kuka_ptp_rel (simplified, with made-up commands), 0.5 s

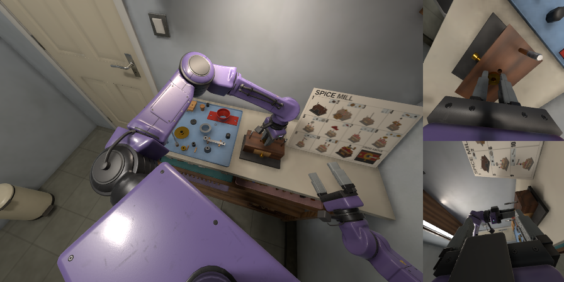R joints 102 72 39 124 96 -41 -93, 490 -147 179, 67 74 0, 0 0 -100, 94. L joints 104 18 58 80 -49 -78 40, 548 75 89, -1 1 -100, 60 80 0, 25. Torso joints 809. Base. Head 40 58. Camera 103 44 661, 41 34 -85, 64 -77 0

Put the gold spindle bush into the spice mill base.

L: PTP_REL {A1 0.08, A2 0.24, A3 0.06, A4 0.13, A5 0.22, A6 -0.08, A7 -0.16}
L: GRIP(40.3)
